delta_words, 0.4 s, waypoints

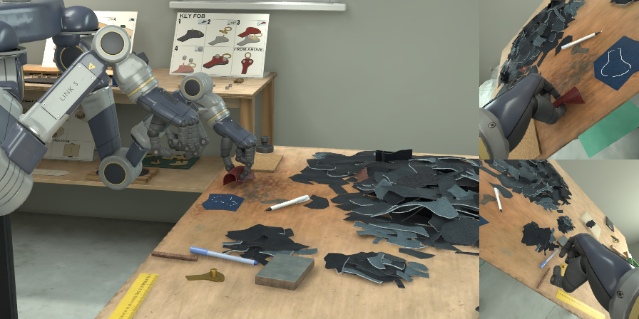R -110 359 1360, 0 100 0, 99 0 -12, 10, tips 18 29 106, 18 65 108, 6 43 74, -10 40 66, -22 39 59. L -1 511 1801, 0 100 0, -94 1 35, 0, tips 16 -35 123, 17 -57 124, 6 -44 63, -10 -42 56, -22 -41 51. Base. Camera 532, 0 25 97, 100 0 0

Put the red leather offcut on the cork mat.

R right 0 open 1t500500500i500500500m500500500r500500500l500500500 L right 2 up 45 away 12 ccw 1 open 2t500502501i499498502m500501505r500500505l501501503 B500500500
